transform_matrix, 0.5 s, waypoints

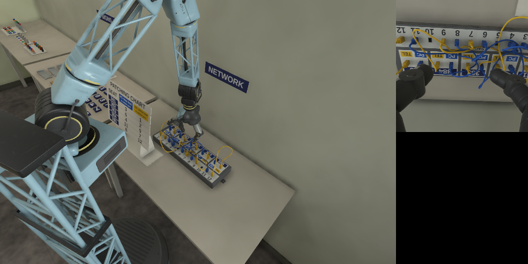R 499 -224 262, 5 -1 -100, 33 94 1, 75, tips 0 -51 176, 30 124 156, 0 48 178, -30 124 157. Base. Camera -250 -558 1050, 68 26 -69, 41 -91 6
matrix: -0.943 0.329 0.046 0.499 0.329 0.944 -0.007 -0.224 -0.046 0.008 -0.999 0.262; gripper: 0.075; thumb: 0.000 -0.051 0.176; index: 0.030 0.124 0.156; middle: 0.000 0.048 0.178; ring: -0.030 0.124 0.157
base: 0.000 0.000 0.000

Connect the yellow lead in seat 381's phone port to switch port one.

matrix: -0.943 0.329 0.045 0.497 0.329 0.944 -0.014 -0.225 -0.047 0.001 -0.999 0.262; gripper: 0.074; thumb: 0.000 -0.050 0.175; index: 0.030 0.125 0.156
